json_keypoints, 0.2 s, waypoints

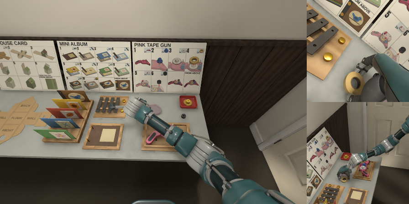R 572 92 16, -1 0 -100, 100 -2 -1, 47, tips 15 15 124, 24 78 126, 6 78 126, -9 41 62, -21 40 56. Base. Head 0 52. Camera 129 -1 684, 61 0 -79, 0 -100 0
{"arm": {"points": [572.8, 92.1, 135.8, 538.2, 93.0, 16.0, 605.7, 91.6, 15.5], "thumb": [15.2, 15.4, 124.4], "index": [23.6, 77.9, 125.8], "middle": [6.2, 77.8, 125.5], "ring": [-9.5, 40.7, 62.2], "little": [-20.8, 39.5, 56.1]}, "base": [0.0, 0.0, 0.000], "head": [0.000, 0.906]}

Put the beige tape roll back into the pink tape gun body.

{"arm": {"points": [572.9, 92.1, 135.7, 545.8, 92.8, 15.9, 598.1, 91.7, 15.5], "thumb": [16.1, 26.5, 123.2], "index": [22.9, 70.7, 124.9], "middle": [6.2, 71.4, 124.5], "ring": [-9.6, 40.7, 58.7], "little": [-20.9, 39.5, 54.2]}, "base": [0.1, 0.0, 0.000]}
